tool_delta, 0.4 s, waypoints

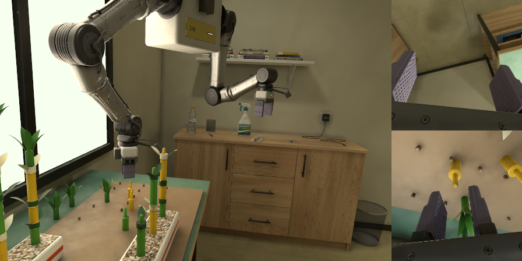R -227 332 914, 0 100 0, 36 0 -93, 31. L 322 132 1241, 0 100 0, -60 0 -80, 94. Base. Camera 441, 1 18 98, 100 -4 0

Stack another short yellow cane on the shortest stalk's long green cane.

R506499543501501500500 L500500500 B500500500
